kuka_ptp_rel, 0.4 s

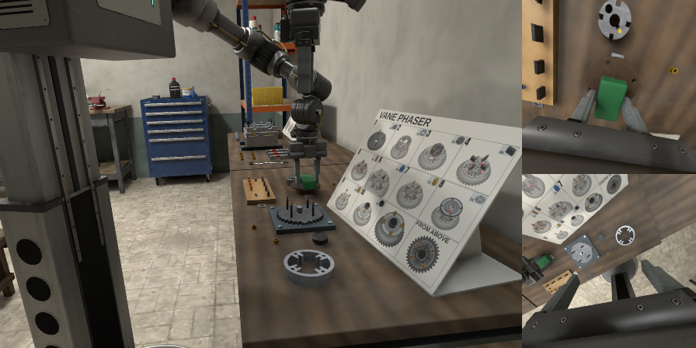R joints 124 -11 -133 103 -36 23 -158, 456 10 339, 0 0 -100, 0 -100 0, 110. L joints 53 48 -84 90 -66 -24 54, 440 358 51, 0 0 -100, 95 30 0, 47. Torso joints 888. Base. Camera 493 -627 352, -19 94 -27, 98 19 -3

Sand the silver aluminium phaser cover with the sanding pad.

R: PTP_REL {A1 0.07, A2 0.02, A3 0.06, A4 0.15, A5 -0.01, A6 -0.08, A7 0.10}
L: PTP_REL {A1 0.75, A2 0.63, A3 0.45, A4 1.78, A5 -1.57, A6 0.05, A7 1.45}
L: GRIP(47.8)
